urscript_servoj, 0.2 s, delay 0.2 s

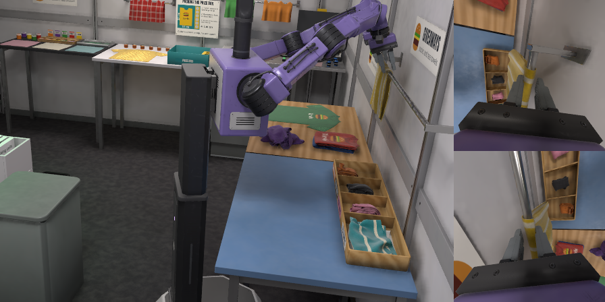R joints 132 -5 58 47 -23 -105 3, 621 -11 1311, 36 -12 -93, -88 28 -37, 27. L joints 103 19 116 51 -62 -125 -35, 676 167 1310, 36 -11 -93, 88 -29 37, 26. Torso joints 842. Base. Camera -345 -1804 1709, 19 91 -37, 98 -17 6
servoj([2.3045, -0.0838, 1.0082, 0.8210, -0.4068, -1.8256, 0.0488]) # right
rq_move(181) # right
servoj([1.7995, 0.3368, 2.0296, 0.8875, -1.0780, -2.1742, -0.6044]) # left
rq_move(184) # left
set_torso([0.842])
set_base([0.000, 0.000, 0.0000])

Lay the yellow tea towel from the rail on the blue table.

servoj([2.2989, -0.0852, 1.0059, 0.8131, -0.4114, -1.8215, 0.0415]) # right
rq_move(197) # right
servoj([1.8012, 0.3257, 2.0279, 0.8699, -1.0823, -2.1709, -0.6119]) # left
rq_move(200) # left
set_base([0.000, 0.000, 0.0005])
